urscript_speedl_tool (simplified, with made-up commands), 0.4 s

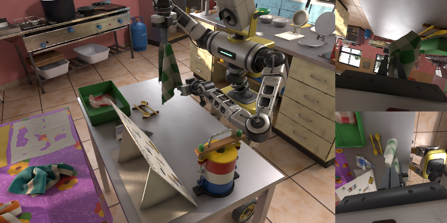R -26 375 1159, 0 100 0, 78 0 62, 2. L 48 602 1117, -49 38 79, -85 0 -52, 17. Base. Camera 757, -2 56 83, 100 4 0

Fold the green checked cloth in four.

right: speedl(in_tool([0.000, 0.000, 0.000, 0.00, 0.00, 0.00]), a=5)
right: rq_move(255)
left: speedl(in_tool([0.001, 0.001, 0.003, 0.00, 0.00, 0.00]), a=5)
left: rq_move(255)
set_base([0.000, 0.000, 0.000])
